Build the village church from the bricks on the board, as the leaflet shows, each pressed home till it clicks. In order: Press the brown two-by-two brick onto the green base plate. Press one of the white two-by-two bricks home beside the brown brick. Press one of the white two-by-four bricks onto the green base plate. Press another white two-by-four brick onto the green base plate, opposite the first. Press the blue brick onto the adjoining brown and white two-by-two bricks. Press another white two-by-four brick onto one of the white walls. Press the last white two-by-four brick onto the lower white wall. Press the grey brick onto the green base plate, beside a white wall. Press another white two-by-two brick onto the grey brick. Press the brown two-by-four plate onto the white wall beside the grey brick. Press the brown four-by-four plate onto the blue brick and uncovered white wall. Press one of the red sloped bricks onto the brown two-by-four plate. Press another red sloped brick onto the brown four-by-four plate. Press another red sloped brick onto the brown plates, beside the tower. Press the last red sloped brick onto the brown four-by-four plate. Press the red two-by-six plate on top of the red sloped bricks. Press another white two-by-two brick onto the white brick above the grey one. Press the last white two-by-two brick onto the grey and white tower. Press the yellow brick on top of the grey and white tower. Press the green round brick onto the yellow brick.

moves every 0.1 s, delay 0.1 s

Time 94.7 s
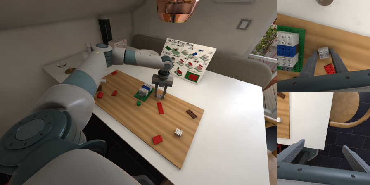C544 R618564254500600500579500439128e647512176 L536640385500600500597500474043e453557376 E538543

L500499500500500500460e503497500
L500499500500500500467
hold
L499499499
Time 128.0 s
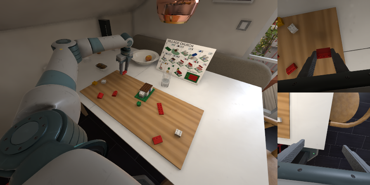C544 R618565254500600500579500439128e647512175 L468619435482597516562499578046e416550369 E538543

L550491449499495500500
L550494449499495500500
L550496449499496500500e526497508
L550498449499496500500e531497509
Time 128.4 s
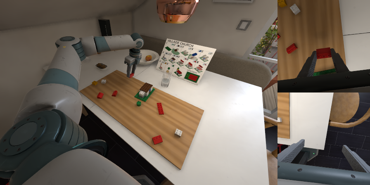C544 R618565254500600500579500439128e647512176 L486617418480597514558500582046e423548371 E538543

L550499450500496500500e534497509
L547502451500495500500e534497508
L541509458
L532516467499497499500
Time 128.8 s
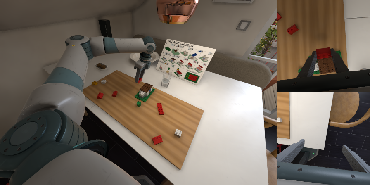C544 R618565254500600500579500439128e647513176 L501618403479597513554500584046e433547374 E538543

L520519478499498499500
L510517488
hold
L501505498
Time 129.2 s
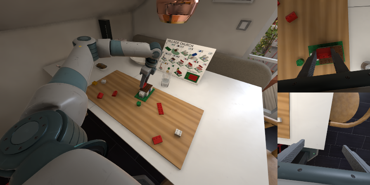C544 R618565254500600500579500439128e647512175 L506623398480597512552500585046e437549375 E538543

hold
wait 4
L499499500
L498499500
hold
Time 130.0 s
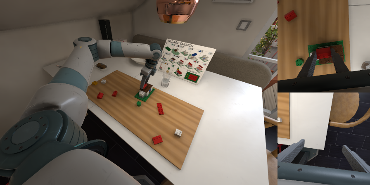C544 R618565254500600500579500439128e647512176 L507624398480597512552500585046e437549375 E538543

hold
hold
hold
L499501499
L499504499
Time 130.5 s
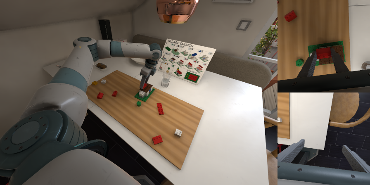C544 R618565254500600500579500439128e647512176 L506624398480597512552500585046e436549375 E538543

L499505499
L499506499
hold
L499503499
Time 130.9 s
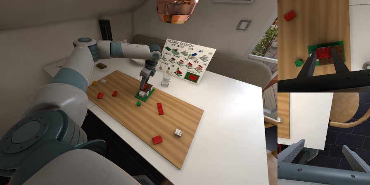C544 R618565254500600500579500439128e647512175 L506625398480597512552500585046e436550375 E538543

L499502499
L499503499
L499504499
L500505499
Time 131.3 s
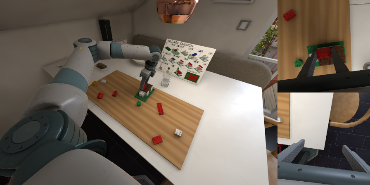C544 R618565254500600500579500439128e647512176 L506626398480597512552500585046e436551375 E538543

L500508499
L500512499
L499513499
L499510499
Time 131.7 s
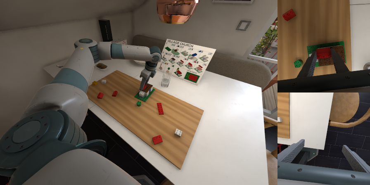C544 R618565254500600500579500439128e647513176 L506627399480597513552500585046e437552375 E538543

L499505499
L499501499
hold
hold
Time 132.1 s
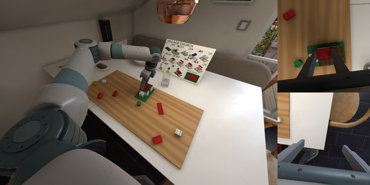C544 R618565254500600500579500439128e647513176 L506627399480597513552500585046e437552375 E538543

hold
L499499499500500500500
hold
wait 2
L499499499500500500510
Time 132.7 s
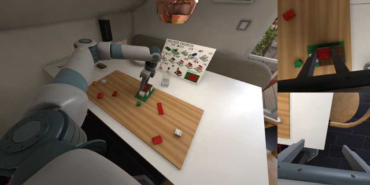C544 R618565254500600500579500439128e647512176 L506627398480597513552500585046e436551375 E538543

hold
hold
L500495500
L500490500
L497479499500502500500
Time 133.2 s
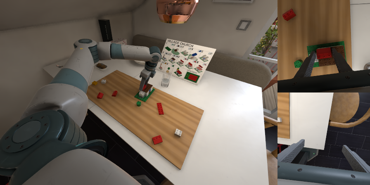C544 R618565254500600500579500439128e647512176 L506627398480597513552500585056e436551375 E538543

L491469499499506499500
L478468498498514498500
L463474498497523496497
L451486497495531495500
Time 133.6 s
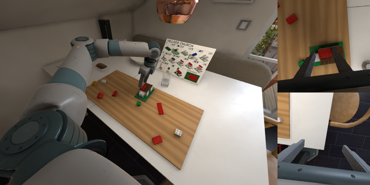C544 R618565254500600500579500439128e647512175 L504620398481597513557500582056e433549374 E538543

L446495497494535495486
L444502496494536495500
L444507496494537496488
L443512495493537497500
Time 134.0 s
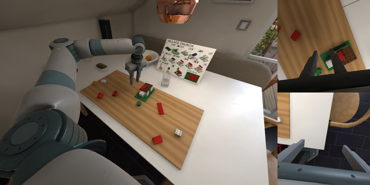C544 R618565254500600500579500439128e647512176 L486617397492599512584500554028e407550365 E538543

L443516495493537498492
L442521495492537499500
L443524495493537499497
L447528494493533500500
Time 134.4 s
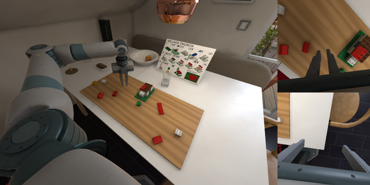C544 R618565254500600500579500439128e647513176 L469622396499600506599500516016e391553355 E538543

L455530495494528500500
L469527496496520500500
L482522498498512500500
L492513498
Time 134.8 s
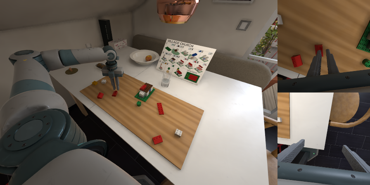C544 R618565254500600500579500439128e647512176 L455631395500600500599500487016e384555349 E538543

L497506499
hold
L500500499
hold
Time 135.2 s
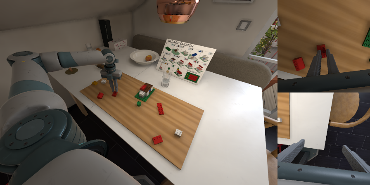C544 R618565254500600500579500439128e647512176 L454634395500600500599500484016e383556348 E538543

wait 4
L501499499
hold
hold
hold
L500502499
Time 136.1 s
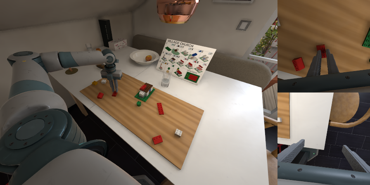C544 R618565254500600500579500439128e647512176 L454634394500600500599500484016e384556349 E538543

L499505498
L499508498
L499508499
hold
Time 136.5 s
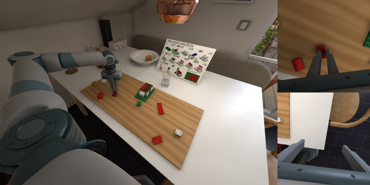C544 R618565254500600500579500439128e647512176 L454636394500600500599500484016e384556349 E538543

hold
L500500499
L500500499500500500483
hold
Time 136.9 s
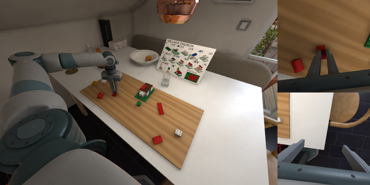C544 R618565254500600500579500439128e647512176 L454637394500600500599500484016e384556349 E538543

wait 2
L500498499
L500494499
L501487499
L505474500500501500500
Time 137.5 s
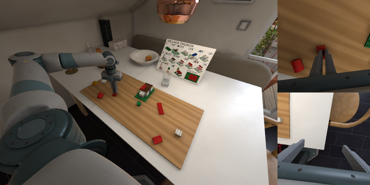C544 R618565254500600500579500439128e647512176 L454636394500600500599500484008e384556349 E538543

L512463501500502500500
Re500500502 L526457505500505500500e520489516
L541457508500507500500
L553460511500510501500
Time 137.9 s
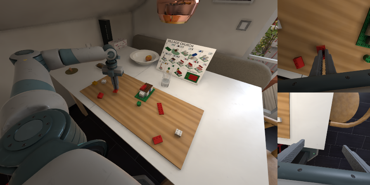C544 R618565254500600500579500439128e648512176 L461625396500600500598500480008e388553352 E538543

L560464512500511501500
L563469512500512500500
L566473512500512500500
L567479513501513499500
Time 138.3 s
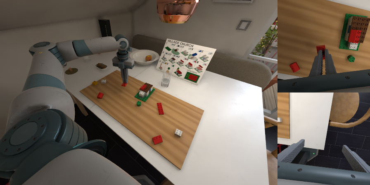C544 R618565254500600500579500439128e647512176 L477615400500600499595500470008e399550360 E538543

L570484513501513499500e565489528
L570491513501513500500e565490524
L569497513501513500500e566493521
L560506512501511500500e561498517
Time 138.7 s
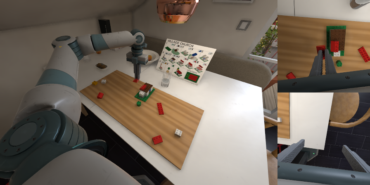C544 R618565254500600500579500439128e647512176 L501611405499600499589500455008e424546371 E538543

L549514510501509499500
L532518506500506499500
L517516503
L506510501
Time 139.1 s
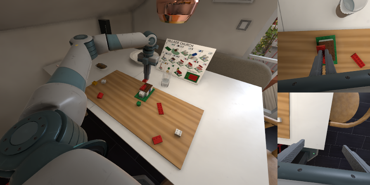C544 R618565254500600500579500439128e647512175 L514616408500600499585500448008e436548374 E538543

hold
hold
hold
hold
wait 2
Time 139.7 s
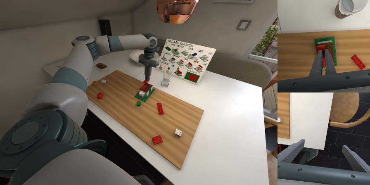C544 R618565254500600500579500439128e647512175 L514617408500600500585500448008e436548374 E538543

L499499499
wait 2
L499503499
L500507499
L500512499501501500500
L500514499
L499513498
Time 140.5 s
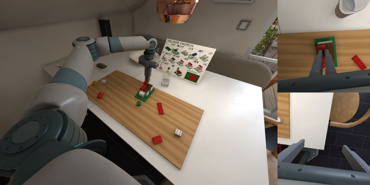C544 R618565254500600500579500439128e647512175 L514620408500600500585500447008e436550375 E538543

L499510498500500500500
L499506498
L499503499
L499502499
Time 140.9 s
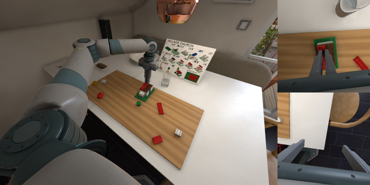C544 R618565254500600500579500439128e647512175 L514623408500600500585500447008e436551375 E538543

L499502499
L499503499
L499505499
L500511499
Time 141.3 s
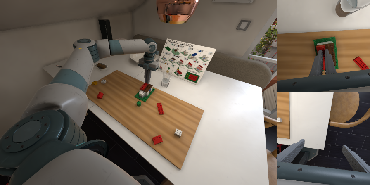C544 R618565254500600500579500439128e647512176 L514624408500600500585500447008e436551375 E538543

L499517499
L499518499
L498515500
L498509500
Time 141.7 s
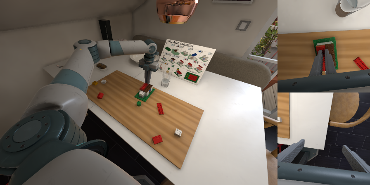C544 R618565254500600500579500439128e647513177 L515625409500600501585500447008e436552376 E538543

L499502499
L499500499
hold
hold
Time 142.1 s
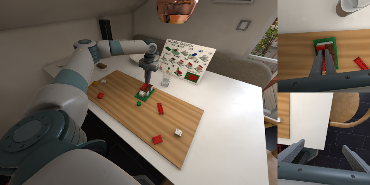C544 R618565254500600500579500439128e647512176 L514624408500600500585500447008e436552375 E538543

hold
L499500499
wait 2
L499498499
L499496499
L499494499
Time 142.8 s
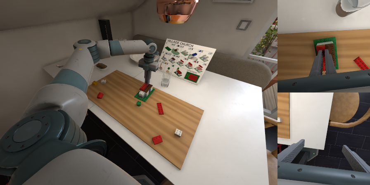C544 R618565254500600500579500439128e647512176 L514624408500600500585500447008e436552375 E538543

L500493499
L500494499
hold
hold
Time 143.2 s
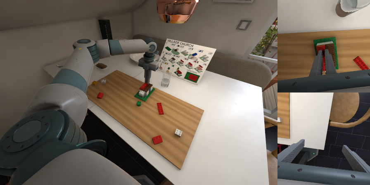C544 R618565254500600500579500439128e647512175 L514623408500600500585500447008e436552375 E538543

hold
L500498500500500498500
L500499500501500496500
L500500500
L499502499
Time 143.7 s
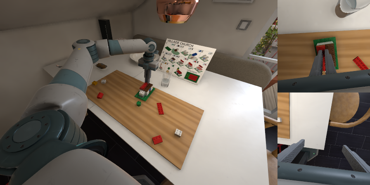C544 R618565254500600500579500439128e647512175 L514623408503600501585498447008e434552374 E538543

hold
L500502499
L500502499e502498500
L500503499
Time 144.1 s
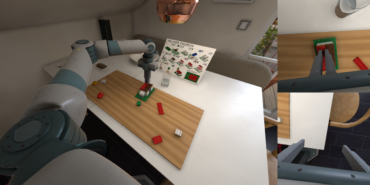C544 R618565254500600500579500439128e647512175 L514624408503600501585498447008e434552374 E538543

L499503499
L499504499500500499500
L499511500
L499517500
